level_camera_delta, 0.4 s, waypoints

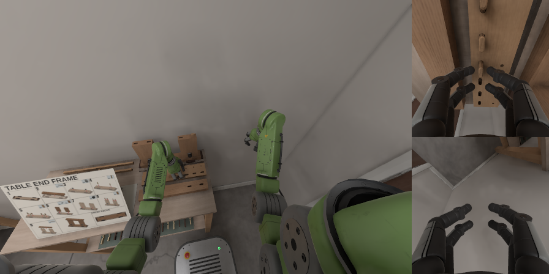R 266 591 474, 6 94 33, -91 -8 40, 29, tips 18 -23 147, 18 22 146, -18 23 146, -18 -23 147. L -149 751 371, 21 98 3, -18 0 98, 21, tips 18 18 147, 18 -18 147, -18 -18 147, -18 18 146. Base. Camera 1658, 0 75 66, 100 0 0

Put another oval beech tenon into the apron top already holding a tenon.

R500500500500500500501t501499499i500500500m500500500r500500500 L500500500501501500489t500494500i500505500m500506500r500495500 B500500500
